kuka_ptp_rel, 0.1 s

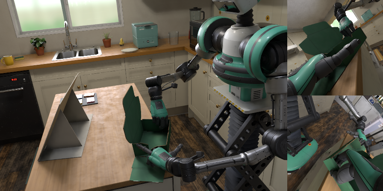R joints 19 38 -37 115 60 -84 -46, 343 -112 898, 2 -20 -98, -2 98 -20, 4, tips 18 35 123, 23 56 124, 5 51 123, -10 43 56, -22 42 51. L joints 0 19 -8 89 91 -58 -82, 432 99 851, 22 -54 -81, -39 72 -58, 0, tips 120 -42 45, 21 -44 63, 5 -40 64, -17 -145 97, -24 -37 54. Torso joints 360. Base. Camera 602 919 1516, -16 -91 -39, -98 20 -8

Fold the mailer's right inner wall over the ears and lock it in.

R: GRIP(0.0)
L: SET_ring({ring_x -4.0, ring_y 0.2, ring_z -0.7})
